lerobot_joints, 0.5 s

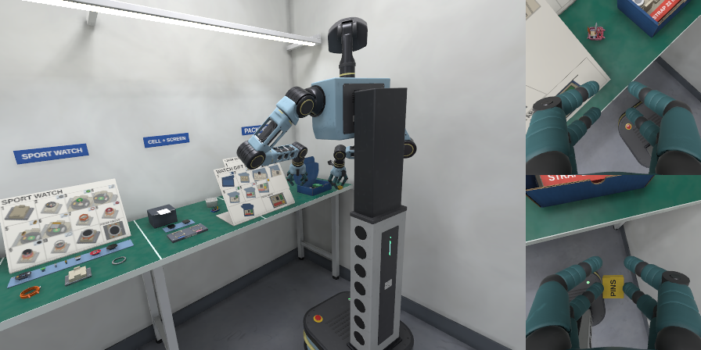R joints -21 27 -30 124 -11 -85 135, 315 -212 84, 31 -22 -92, -12 -97 19, 24, tips 19 -20 131, 19 20 131, -19 19 131, -19 -20 131. L joints 27 45 -78 128 11 -69 136, 351 56 148, 45 -26 -85, -59 -80 -7, 32, tips 19 24 131, 19 -24 131, -19 -24 131, -19 24 131. Torso joints 862. Base. Camera -698 837 506, 85 -47 -23, -49 -87 -8
{"right_j1.pos": -21.0, "right_j2.pos": 27.4, "right_j3.pos": -30.2, "right_j4.pos": 123.8, "right_j5.pos": -10.8, "right_j6.pos": -85.2, "right_j7.pos": 134.8, "right_grip.pos": 21, "right_thumb_x.pos": 18.6, "right_thumb_y.pos": -19.9, "right_thumb_z.pos": 131.1, "right_index_x.pos": 18.6, "right_index_y.pos": 19.9, "right_index_z.pos": 130.7, "right_middle_x.pos": -18.6, "right_middle_y.pos": 19.5, "right_middle_z.pos": 131.0, "right_ring_x.pos": -18.6, "right_ring_y.pos": -20.2, "right_ring_z.pos": 131.3, "left_j1.pos": 27.3, "left_j2.pos": 44.7, "left_j3.pos": -77.6, "left_j4.pos": 128.3, "left_j5.pos": 10.5, "left_j6.pos": -69.3, "left_j7.pos": 136.2, "left_grip.pos": 28, "left_thumb_x.pos": 18.5, "left_thumb_y.pos": 23.9, "left_thumb_z.pos": 130.7, "left_index_x.pos": 18.6, "left_index_y.pos": -23.9, "left_index_z.pos": 130.8, "left_middle_x.pos": -18.6, "left_middle_y.pos": -23.8, "left_middle_z.pos": 130.9, "left_ring_x.pos": -18.6, "left_ring_y.pos": 23.9, "left_ring_z.pos": 130.7, "t1.pos": 862.2, "forward.pos": 0.0, "left.pos": 0.0, "turn_left.pos": 0.0}

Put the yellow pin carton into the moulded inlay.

{"right_j1.pos": -21.0, "right_j2.pos": 27.4, "right_j3.pos": -30.2, "right_j4.pos": 123.8, "right_j5.pos": -10.8, "right_j6.pos": -85.2, "right_j7.pos": 134.7, "right_grip.pos": 22, "right_thumb_x.pos": 18.6, "right_thumb_y.pos": -20.1, "right_thumb_z.pos": 131.1, "right_index_x.pos": 18.6, "right_index_y.pos": 20.2, "right_index_z.pos": 130.8, "right_middle_x.pos": -18.6, "right_middle_y.pos": 11.1, "right_middle_z.pos": 128.4, "right_ring_x.pos": -18.6, "right_ring_y.pos": -11.1, "right_ring_z.pos": 128.1, "left_j1.pos": 27.3, "left_j2.pos": 44.6, "left_j3.pos": -77.6, "left_j4.pos": 128.3, "left_j5.pos": 10.6, "left_j6.pos": -69.3, "left_j7.pos": 136.2, "left_grip.pos": 28, "left_thumb_x.pos": 18.5, "left_thumb_y.pos": 23.4, "left_thumb_z.pos": 130.6, "left_index_x.pos": 18.6, "left_index_y.pos": -23.1, "left_index_z.pos": 130.7, "left_middle_x.pos": -18.6, "left_middle_y.pos": -23.0, "left_middle_z.pos": 130.8, "left_ring_x.pos": -18.6, "left_ring_y.pos": 24.5, "left_ring_z.pos": 131.1, "t1.pos": 862.2, "forward.pos": 0.6, "left.pos": -24.2, "turn_left.pos": -0.3}
